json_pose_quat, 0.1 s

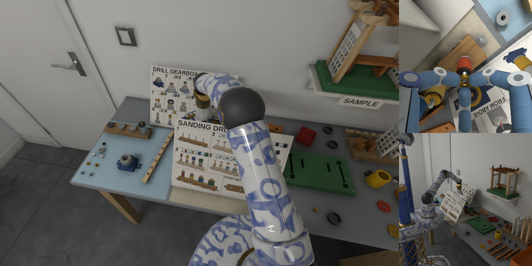R 579 270 105, 1 0 -100, 95 30 1, 14, tips 0 -17 132, 13 6 132, -12 6 132. Base. Camera 14 167 780, 61 13 -78, 20 -98 0
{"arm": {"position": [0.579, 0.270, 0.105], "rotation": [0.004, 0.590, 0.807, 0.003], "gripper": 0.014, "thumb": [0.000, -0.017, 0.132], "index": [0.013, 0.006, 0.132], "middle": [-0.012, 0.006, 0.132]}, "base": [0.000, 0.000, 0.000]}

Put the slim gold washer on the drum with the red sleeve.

{"arm": {"position": [0.579, 0.270, 0.094], "rotation": [0.004, 0.590, 0.807, 0.005], "gripper": 0.000, "thumb": [0.000, -0.014, 0.130], "index": [0.010, 0.004, 0.130], "middle": [-0.009, 0.004, 0.129]}}
